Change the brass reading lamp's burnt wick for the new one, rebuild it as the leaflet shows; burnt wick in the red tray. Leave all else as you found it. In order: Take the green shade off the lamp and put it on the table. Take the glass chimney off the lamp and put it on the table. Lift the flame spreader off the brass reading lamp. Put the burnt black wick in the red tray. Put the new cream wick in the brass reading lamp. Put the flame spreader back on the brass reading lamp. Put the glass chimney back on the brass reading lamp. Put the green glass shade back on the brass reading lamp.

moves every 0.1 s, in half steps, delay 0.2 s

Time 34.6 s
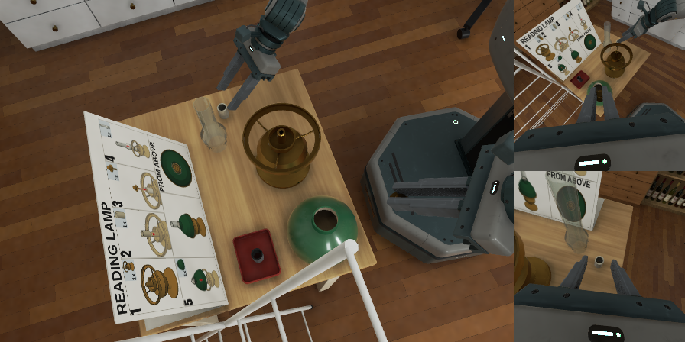C568 R462713384442576472457500591056e533676480 L539648294444578529546500589015e604648214

R488512496
R475526491
R466540485
R468544485e494516474
R477542490
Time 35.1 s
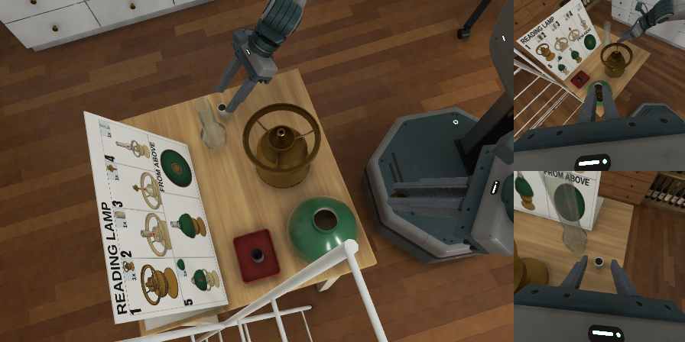C568 R459716383442576472458500591056e533677479 L540648294444578529546500589015e603648214

R488536496
R496524500
R500510500
hold
hold
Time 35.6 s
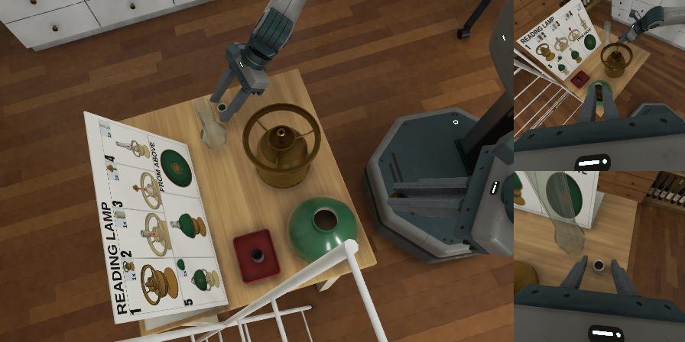C568 R455724381442576472458500591056e533680476 L539648294444578529546500589015e604648214

R503498501501500502464
hold
hold
hold
hold
R500498500500500500494
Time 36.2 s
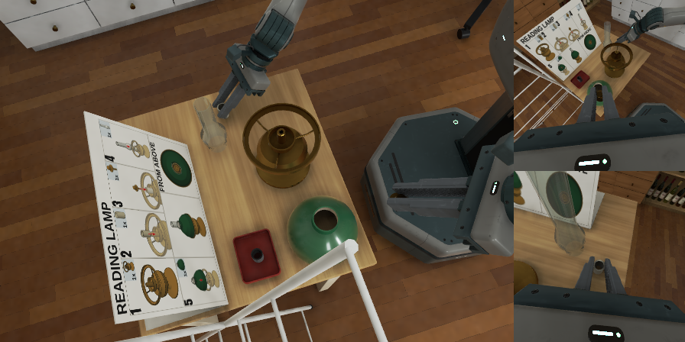C568 R455724381441576473458500591025e533681475 L539648293444578529546500589015e604648214

hold
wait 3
R503482501
R503464501
R503434501
R503410501
